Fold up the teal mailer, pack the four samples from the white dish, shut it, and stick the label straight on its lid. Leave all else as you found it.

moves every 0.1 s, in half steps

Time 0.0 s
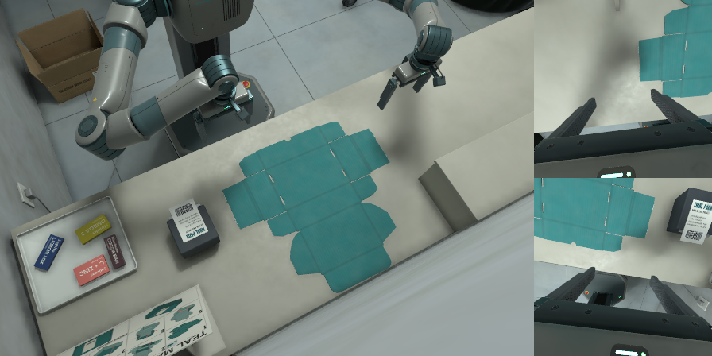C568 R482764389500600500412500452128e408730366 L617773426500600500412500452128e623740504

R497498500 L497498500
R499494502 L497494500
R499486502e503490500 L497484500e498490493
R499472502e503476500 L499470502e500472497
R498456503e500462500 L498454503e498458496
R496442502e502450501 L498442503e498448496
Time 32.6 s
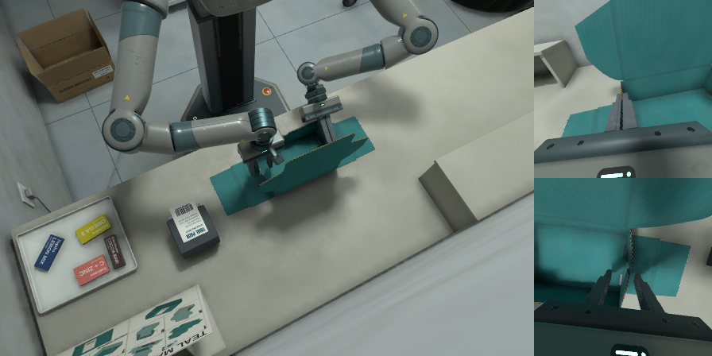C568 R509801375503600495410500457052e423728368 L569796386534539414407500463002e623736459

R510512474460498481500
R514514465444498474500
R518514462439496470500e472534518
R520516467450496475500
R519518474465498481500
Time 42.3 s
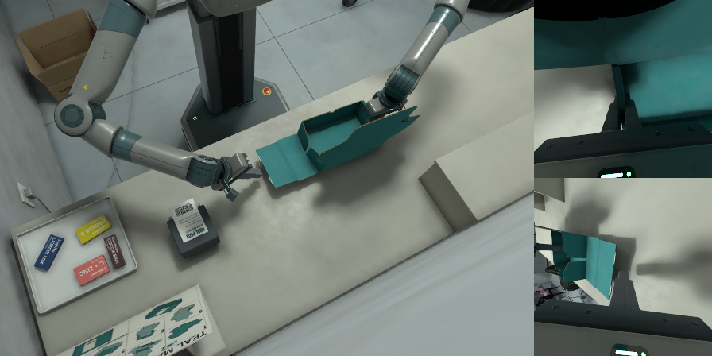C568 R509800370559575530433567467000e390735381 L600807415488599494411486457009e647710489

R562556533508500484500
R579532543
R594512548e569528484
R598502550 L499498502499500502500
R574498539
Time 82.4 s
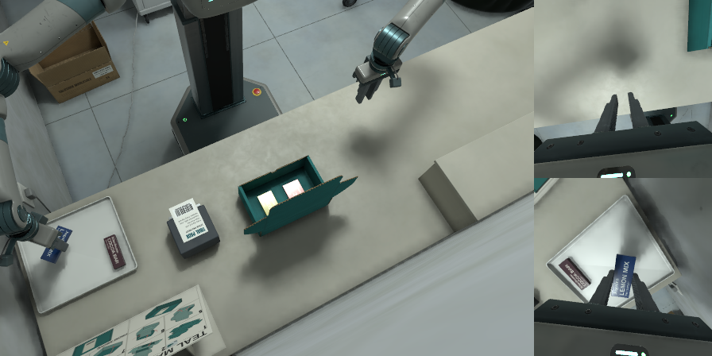C568 R368790310499600499405500530041e349702391 L590775426500600500410500456024e638694495

R665474534502472500500
R670484536502470500500
R670486536502468498500
R670484538502468498500e551504456
R668484536500468498500
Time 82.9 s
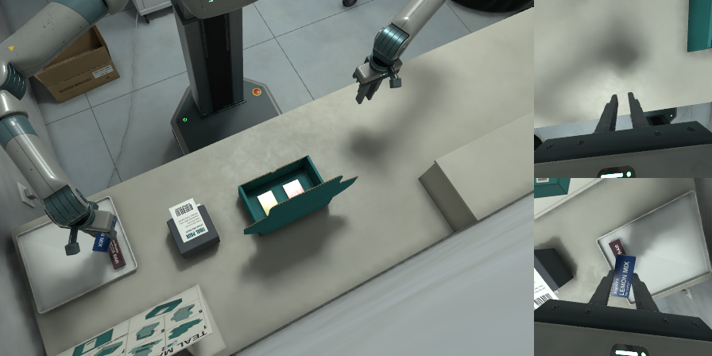C568 R403786317499600500400499509041e355703386 L590775426500600500410500456024e638694495

R668484536500468498500
R668486536500468500500
R670486536502468500500
R670486536500468500500e599510440
R668486536500470498500e608508441
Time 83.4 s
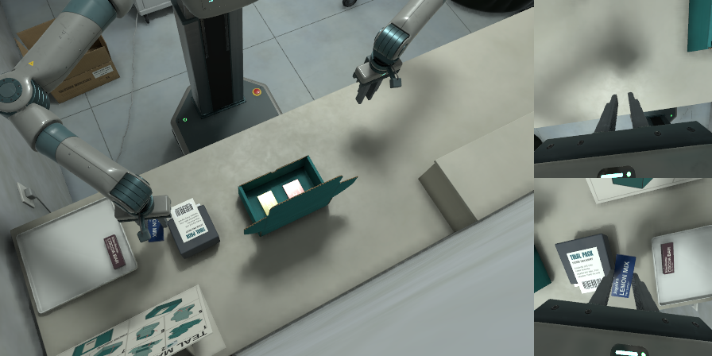C568 R438783324499600500401499486041e371705374 L590775426500600500410500456024e638694495

R668486536500470498500e614506444
R668486536500470498500e623506447
R668486536500468500500
R666486538500470500500
R664490541500476498500
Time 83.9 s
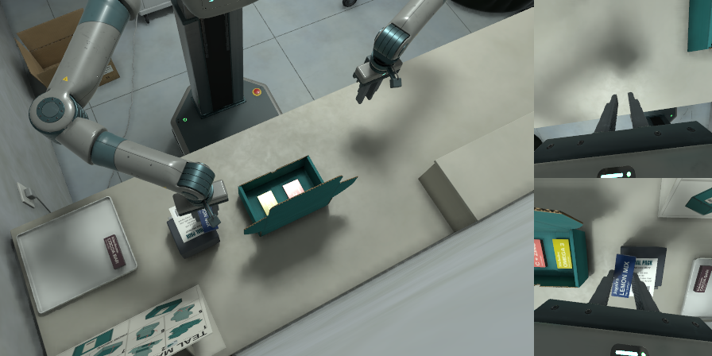C568 R474781331499600500407499464041e395706364 L590776426500600500410500456024e638694495

R663494545500482498500
R661500551500488498500e641510481
R656506556e644510489
R639522552e632512496
R616544544e615526504
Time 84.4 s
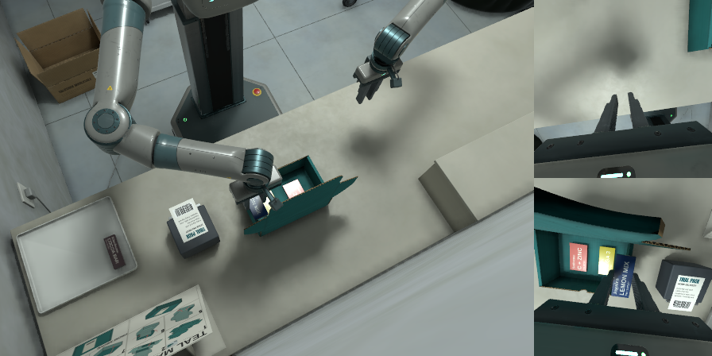C568 R507782341500600500410500456041e424708360 L590775426500600500410500456024e638693495

R578582531e582552512
R543610519e554566516
R513614508
R500598502
R496560500
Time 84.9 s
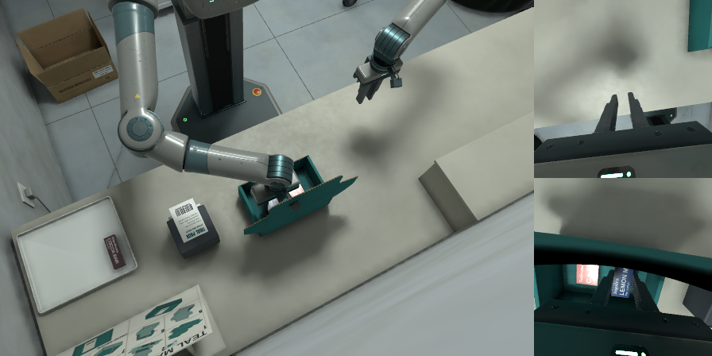C568 R518802345500600500410500456041e436719362 L590776426500600500410500456024e638694495

hold
hold
hold
hold
hold
R498504502500500500510
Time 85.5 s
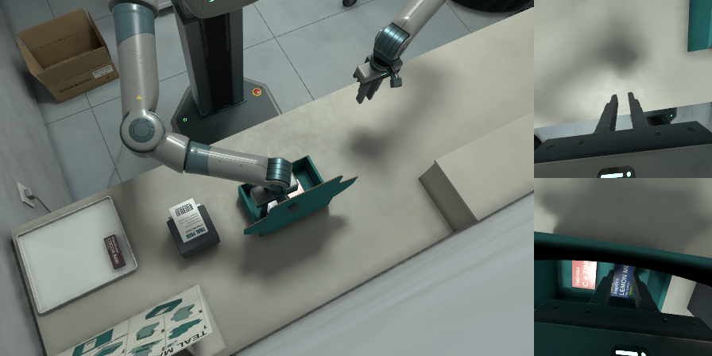C568 R518805345500600500410500456041e436721363 L590776426500600500410500456024e638694495

hold
hold
hold
R496472500
R496422500
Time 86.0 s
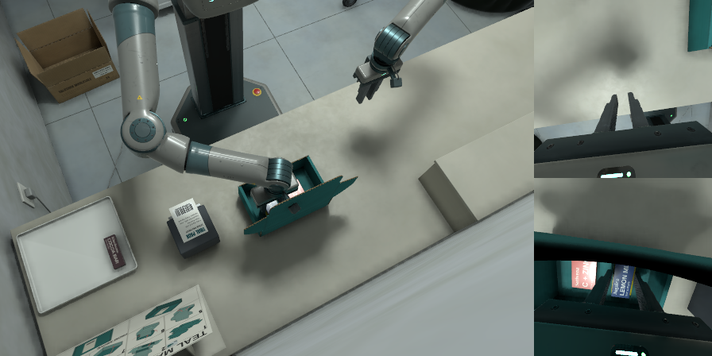C568 R518805345500600500410500456051e436721363 L590776426500600500410500456024e638694495

R487380495
R471370491e468432484
R437394481e444436485
R404428469e418452490
R372458457
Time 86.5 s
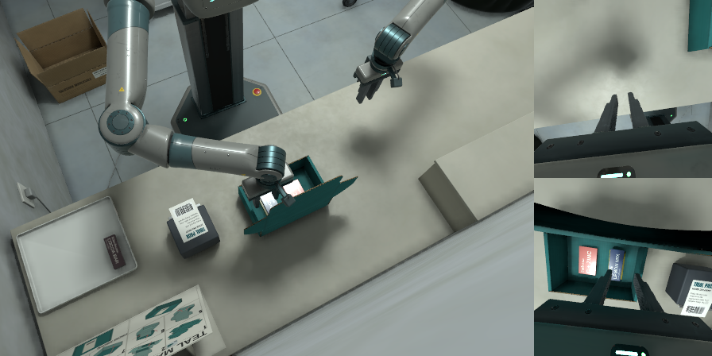C568 R510783342500600499410500456051e426708360 L590776426500600500410500456024e638694495

R353478451
R345492450
R341500451
R341504453
R341506453e387492530
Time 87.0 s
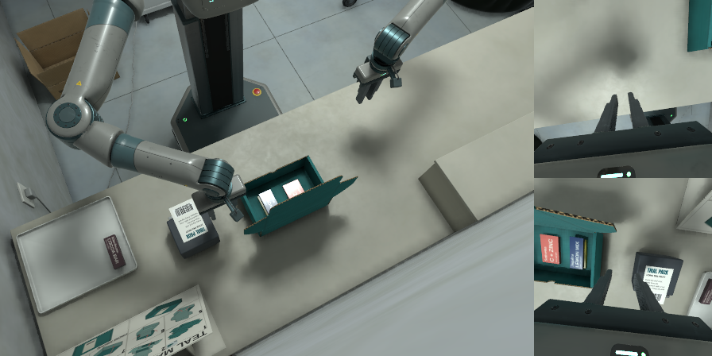C568 R478781331501600500410500456051e399707363 L590775426500600500410500456024e638694495

R341508455e395492533
R341510455e402492536
R341510455e406492540
R341510455
R341510455
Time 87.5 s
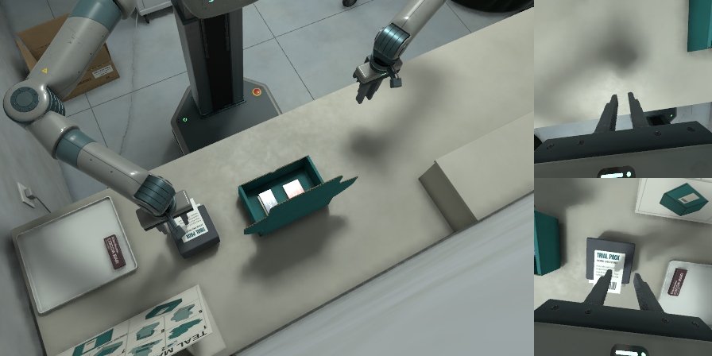C568 R442783320500600500410500456051e373704373 L590775426500600500410500456024e638694495

R341510455
R346514456
R350524458498502502500
R360544460e467508524
R373566463e482514514
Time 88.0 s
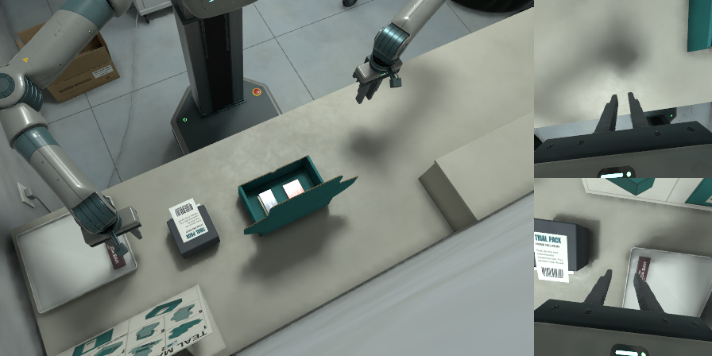C568 R413788311500600500410500456051e363705379 L590775426500600500410500456024e638694495

R402568472
R440546485
hold
hold
hold
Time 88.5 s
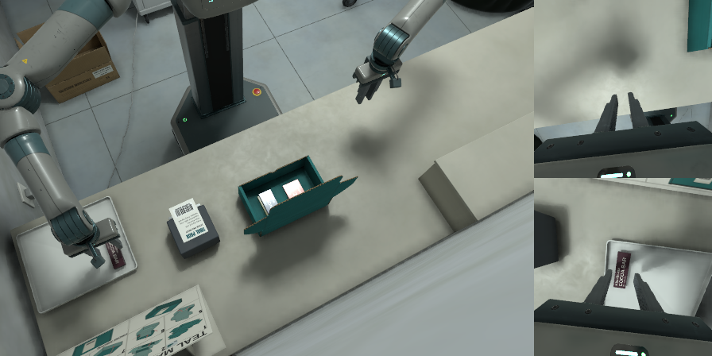C568 R400797308500600500410500456051e361707381 L590775426500600500410500456024e638694495

R502496502500500500500
hold
hold
R500520502
R500544502500502500500
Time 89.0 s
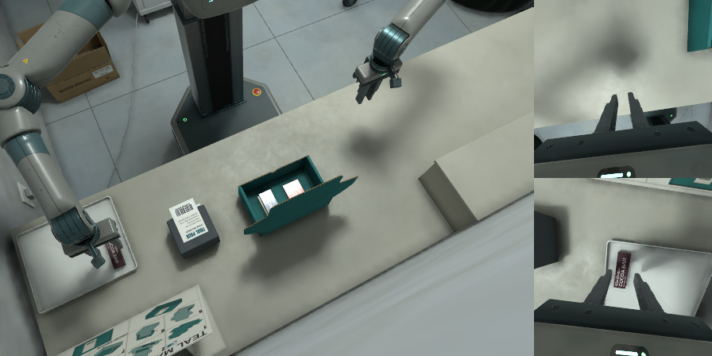C568 R400797307500600500410500456051e362707381 L590775426500600500410500456024e638694495

R500560502
R502556500
R502536502
hold
hold
